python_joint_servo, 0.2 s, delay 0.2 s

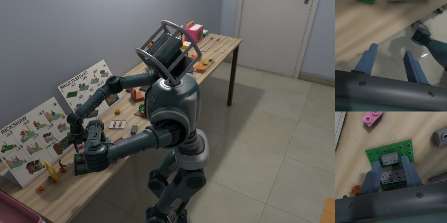R joints 77 11 -96 65 -98 77 -49, 531 -37 50, 0 0 -100, -97 -25 0, 38. L joints 96 37 -108 117 87 -75 5, 379 123 128, 0 1 -100, -97 -26 0, 50. Torso joints 402. Base. Camera 36 1194 1194, 1 -81 -59, -100 0 -2
right.servo_j([1.349, 0.188, -1.675, 1.131, -1.706, 1.345, -0.860])
right.gripper.move(0.038)
left.servo_j([1.672, 0.648, -1.892, 2.047, 1.522, -1.318, 0.084])
left.gripper.move(0.050)
torso.move(0.402)
base.move(0.000, 0.000, 0.000)

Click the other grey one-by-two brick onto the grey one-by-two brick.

right.servo_j([1.430, 0.467, -1.657, 1.553, -1.689, 1.421, -0.703])
